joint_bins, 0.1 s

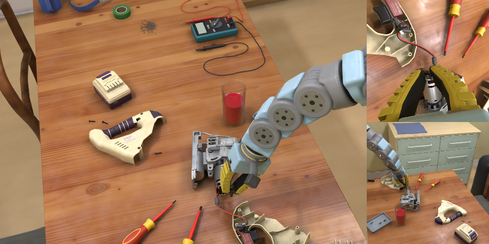R joints 62 35 -20 -11 28 -12 54, 742 -371 70, 38 0 -93, 92 -8 38, 10. Torso joints 286. Camera 930 252 1084, -9 -64 -76, -97 22 -7

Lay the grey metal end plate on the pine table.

135 127 124 130 126 127 136 10 130
